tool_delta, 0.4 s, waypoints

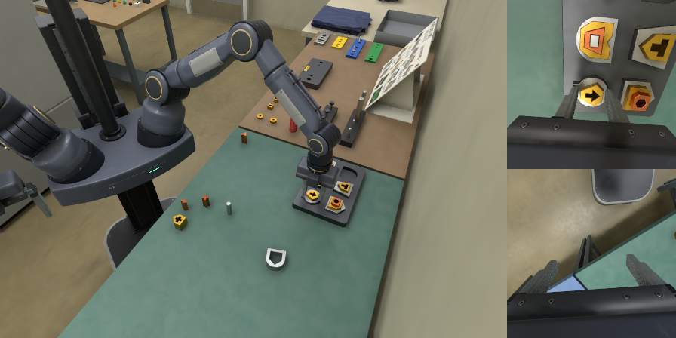R -510 567 379, 0 100 0, 83 0 55, 110. L 179 762 619, 0 100 0, 89 0 -45, 42. Base. Camera 807, 0 72 69, 100 1 0

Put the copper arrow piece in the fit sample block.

R500500500 L500500489500500500507 B500500500
